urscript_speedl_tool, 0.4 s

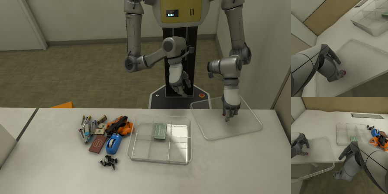R 132 705 751, 48 88 0, -44 24 -86, 28, tips 14 20 134, 17 82 135, 7 47 80, -11 43 71. L 296 772 631, 0 100 -2, 6 2 100, 12, tips 16 -34 132, 17 -75 135, 7 -48 74, -11 -44 66. Camera 1546, -8 69 72, 99 11 0

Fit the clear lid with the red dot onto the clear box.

speedl(in_tool([-0.001, 0.001, 0.000, 0.00, 0.00, 0.00]), a=5) # right
rq_move(185) # right
set_thumb([0.000, 0.000, 0.000]) # right
set_index([0.000, 0.000, 0.000]) # right
set_middle([0.000, 0.000, 0.000]) # right
set_ring([0.000, 0.000, 0.000]) # right
speedl(in_tool([0.000, 0.029, 0.000, 0.00, 0.00, 0.00]), a=5) # left
rq_move(199) # left
set_thumb([0.000, 0.000, 0.000]) # left
set_index([0.000, 0.000, 0.000]) # left
set_middle([0.000, 0.000, 0.005]) # left
set_ring([0.000, 0.000, 0.005]) # left
